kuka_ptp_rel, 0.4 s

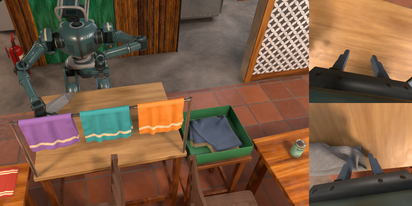R joints 88 30 -109 53 -78 78 -70, 585 -281 818, -9 -1 -100, 100 1 -9, 43. L joints 104 39 -97 117 -87 84 -103, 411 116 969, 14 -2 -99, 1 100 -1, 59. Torso joints 351. Base. Camera 1953 112 2242, -70 17 -69, 22 98 1

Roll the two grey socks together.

R: PTP_REL {A1 -0.45, A2 -1.31, A3 0.38, A4 -2.92, A5 0.42, A6 0.43, A7 -1.57}
R: GRIP(42.5)
